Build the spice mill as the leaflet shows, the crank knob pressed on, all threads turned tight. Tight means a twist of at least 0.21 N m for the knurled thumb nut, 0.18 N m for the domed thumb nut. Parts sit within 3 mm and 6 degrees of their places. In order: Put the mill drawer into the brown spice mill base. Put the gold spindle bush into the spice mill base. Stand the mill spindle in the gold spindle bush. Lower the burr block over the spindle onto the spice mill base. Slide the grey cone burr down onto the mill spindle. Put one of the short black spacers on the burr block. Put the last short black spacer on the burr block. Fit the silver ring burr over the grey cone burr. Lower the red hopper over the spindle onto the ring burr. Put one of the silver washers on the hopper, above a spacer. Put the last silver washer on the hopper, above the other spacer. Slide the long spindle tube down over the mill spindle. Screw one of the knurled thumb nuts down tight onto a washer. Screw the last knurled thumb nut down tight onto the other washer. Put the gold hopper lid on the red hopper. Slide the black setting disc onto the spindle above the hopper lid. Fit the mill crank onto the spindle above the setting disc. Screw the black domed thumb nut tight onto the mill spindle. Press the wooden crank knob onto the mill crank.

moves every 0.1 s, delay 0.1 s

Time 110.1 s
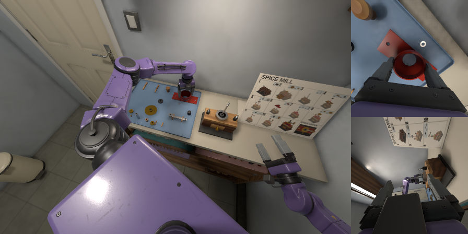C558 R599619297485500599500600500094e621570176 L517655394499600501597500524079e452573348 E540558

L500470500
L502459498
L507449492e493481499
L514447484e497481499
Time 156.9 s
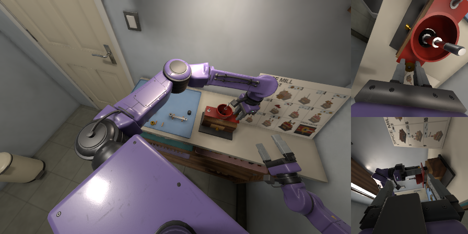C558 R599620297485500599500600500094e621570176 L583633335499600500500500600025e501567333 E540558

L500501500500570500500
L500501500500570500500e499516501
Re500501499 L500501500500570500500
L500501500500570500500
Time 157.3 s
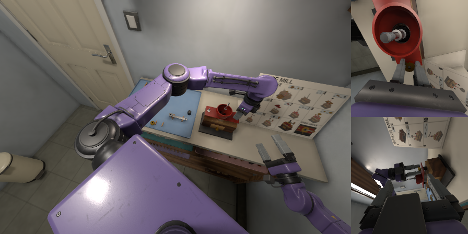C558 R599620297485500599500600500094e621570176 L583633335499600501573500568025e500571333 E540558

L500501500500570500500
L500501500500571500500e500512500
L500501500500571500500
L500501500500570500500e499514499
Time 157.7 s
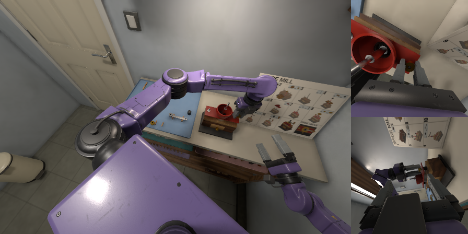C558 R599619297485500599500600500094e621570176 L584633335500600501600500492025e499576334 E540558

L500501499500570500500
L500501499500570500500e500514498
L500501499500570500500
L500501499500570500500e500514497
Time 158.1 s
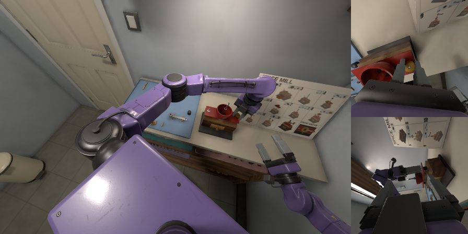C558 R599620297485500599500600500094e621570176 L584633335501600501553500415025e499581333 E540558

L500501499500566500500
L500501500500547500500
L500501500500525500500
hold
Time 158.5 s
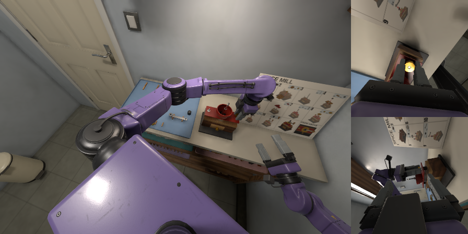C558 R599620297485500599500600500094e621570176 L584633335501600500490500400025e500584333 E540558

hold
hold
L499500500500477501510e500498500
L498500500500453501508
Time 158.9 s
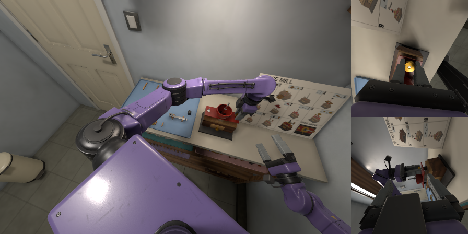C558 R599620297485500599500600500094e621570176 L584633335501600500482500402025e500584333 E540558

L499499500500435501500e501489502
L499499500500430501500e500488502
L499499500500429501500
L500499500500429500500e502490501
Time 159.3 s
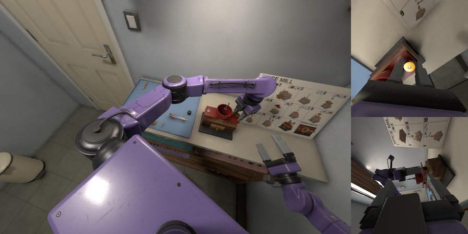C558 R599619297485500599500600500094e621570176 L584633335500600500553500415033e500580333 E540558

L500499501500429500500
L500500500500429500500e500490501
L499500500500428500500
L500500500500428500500e499487501
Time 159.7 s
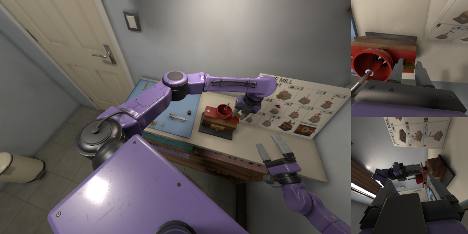C558 R599620297485500599500600500094e621570176 L584633335500600500596500472033e500577333 E540558

L500499500500429500500
L500499500500429500500e500489500
L500499500500429500500
L500500500500429500500e502490499
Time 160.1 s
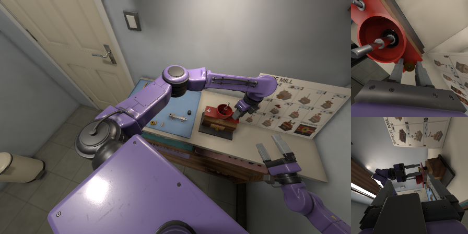C558 R599619297485500599500600500094e621570176 L584633335500600500578500562033e500571334 E540558

L500500500500429500500
L500500500499429500500
L500500500499429500500e501486498
L500500500500429500500
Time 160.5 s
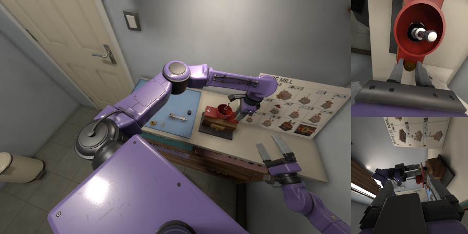C558 R599619297485500599500600500094e621570176 L584633335500600500516500599033e500567333 E540558

L499500500500429500500e503486497
L500499500500429500500e502487497
L500499500500429500500
L500500500500429500500
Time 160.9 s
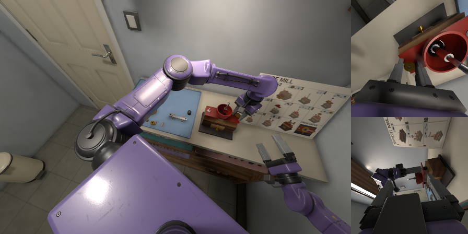C558 R599619297485500599500600500094e621570176 L584633335500600500429500571033e501561332 E540558

L499500500500428500500e503483494
L499500500500428500500
L500500500500429500500e502488494
L500499501500437500467
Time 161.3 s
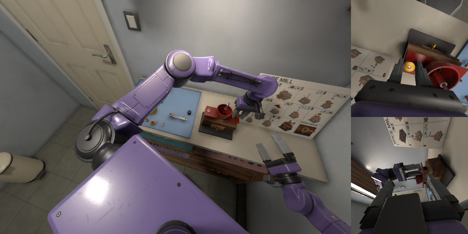C558 R599619297485500599500600500094e621570176 L584633335500600500400500504033e502557330 E540558

L500499500500477500500
L500500500500523500500e498505503
L500500500500558500500
L500500500500572500500e495516508
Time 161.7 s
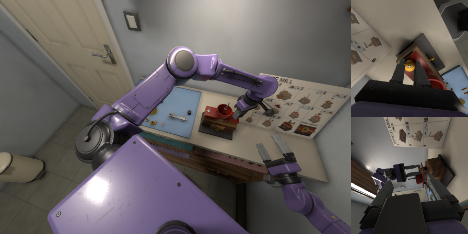C558 R599619297485500599500600500094e621570176 L584633335500600500406500467026e503555329 E540558

L500500500500575500500
L500500500500576500500e495518507
L500500500500576500500
L500500500500576500500e495520506
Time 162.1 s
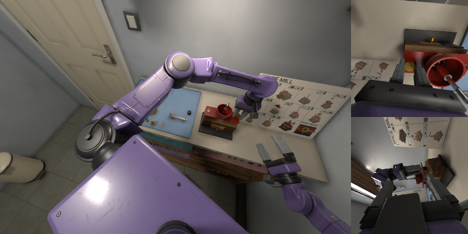C558 R599620297485500599500600500094e621570176 L584633335500600500413500550026e501560331 E540558

L500500500500575500500
L499500500500575500500
L499500500500575500500e497515503
L499500500500575500500
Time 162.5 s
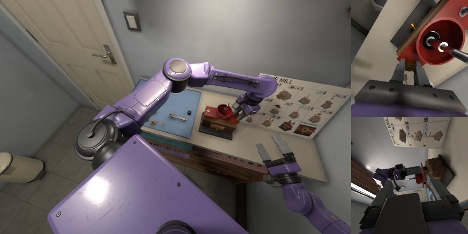C558 R599620297485500599500600500094e621570176 L584633335500600500484500599026e500566333 E540558

Re500501500 L499500500500575500500e499517501
L499500500500576500500
L499500500500576500500e501517500
L499500500500576500500
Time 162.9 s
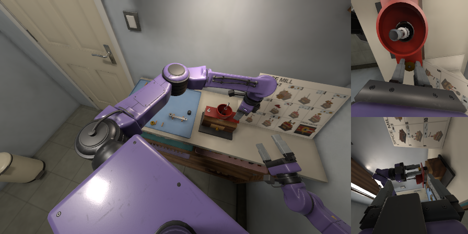C558 R599619297485500599500600500094e621570176 L584633335500600500567500574026e500571334 E540558

L500500500500575500500e500514499
L500500500500575500500e502515498
L500500500500575500500
L500500500500575500500e500514498
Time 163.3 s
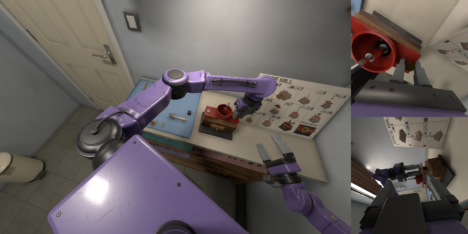C558 R599620297485500599500600500094e621570176 L584633335500600500599500484026e500577333 E540558

L500500500500576500500
L500500500500576500500e499512498
L500500500500576500500
L500500500500575500500e500513497
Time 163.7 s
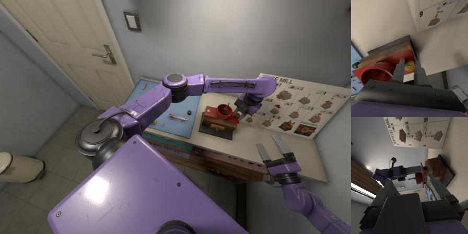C558 R599620297485500599500600500094e621570176 L584633335500600500558500419026e500580333 E540558

L500500500500575500500
L500500500500571500500e499512497
L500500500500551500500
L500500500500527500500
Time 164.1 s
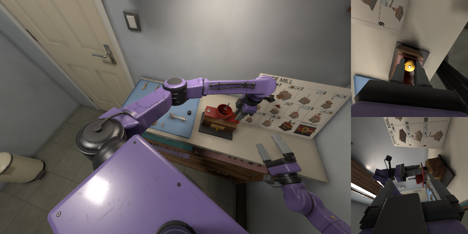C558 R599620297485500599500600500094e621570176 L584633335500600500475500403026e500584332 E540558

hold
hold
hold
L500500500500475500510e499497501
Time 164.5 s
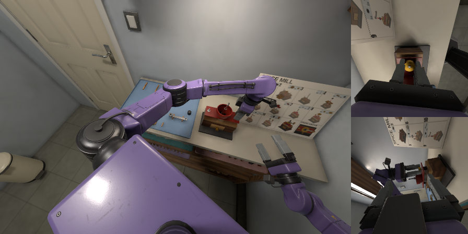C558 R599619297485500599500600500094e621570176 L584633335500600500453500412026e500585332 E540558

L500500500500451500506e498494502
L500500500500432500500
L500500500500426500500e500491502
L500499500500425500500
